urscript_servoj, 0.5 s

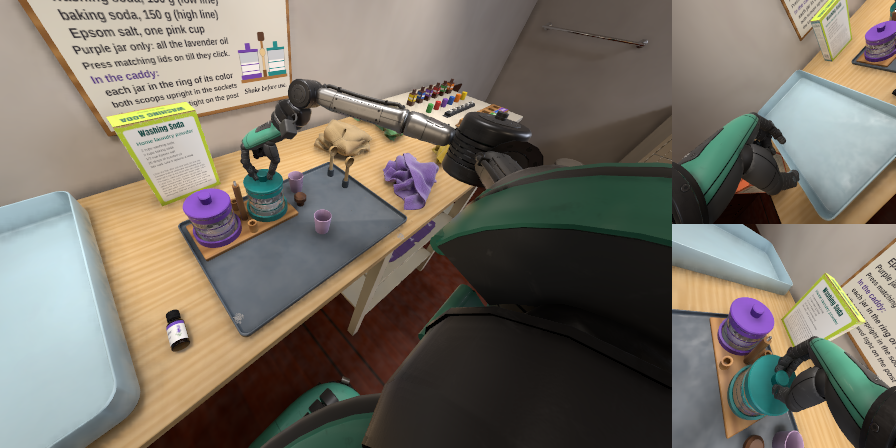R joints 79 62 -72 88 97 -55 -25, 583 -267 131, 2 2 -100, 71 71 3, 15, tips 16 31 124, 25 61 125, 6 61 125, -10 43 56, -22 42 51. L joints -6 75 46 120 89 -89 7, 407 386 298, -1 -1 -100, -97 26 1, 29, tips 15 -17 124, 15 -78 125, 6 -44 74, -10 -40 66, -22 -39 59. Torso joints 243. Base. Head -42 42. Camera 116 -56 494, 46 -50 -73, -66 -74 8
servoj([1.3851, 1.0790, -1.2644, 1.5304, 1.6942, -0.9656, -0.4423]) # right
rq_move(214) # right
set_thumb([0.016, 0.031, 0.124]) # right
set_index([0.025, 0.061, 0.125]) # right
set_middle([0.006, 0.061, 0.125]) # right
set_ring([-0.010, 0.043, 0.056]) # right
set_little([-0.022, 0.042, 0.051]) # right
servoj([-0.1044, 1.3172, 0.8037, 2.0922, 1.5544, -1.5458, 0.1265]) # left
rq_move(178) # left
set_thumb([0.015, -0.017, 0.124]) # left
set_index([0.015, -0.078, 0.125]) # left
set_middle([0.006, -0.044, 0.074]) # left
set_ring([-0.010, -0.040, 0.066]) # left
set_little([-0.022, -0.039, 0.059]) # left
set_torso([0.243])
set_base([0.000, 0.000, 0.0000])
set_head([-0.7326, 0.7345])

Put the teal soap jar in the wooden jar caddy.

servoj([1.3822, 1.0789, -1.2634, 1.5289, 1.6954, -0.9614, -0.4455]) # right
rq_move(207) # right
set_thumb([0.016, 0.030, 0.124]) # right
set_index([0.024, 0.063, 0.125]) # right
set_middle([0.006, 0.062, 0.125]) # right
set_ring([-0.010, 0.044, 0.055]) # right
set_base([0.000, 0.000, -0.0002])
